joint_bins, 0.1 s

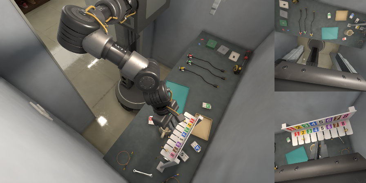R joints -40 122 21 100 -37 4 125, 581 -525 401, 50 2 -87, 3 -100 0, 7. L joints 157 -10 -136 87 -24 68 -158, 456 -23 637, 0 0 -100, 0 -100 0, 110. Torso joints 889. Base. Camera 574 -757 1018, -30 39 -87, 79 61 0

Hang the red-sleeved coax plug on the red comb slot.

126 131 131 134 128 123 135 0 128 128 128 128 128 128 128 255 128 128 128 128
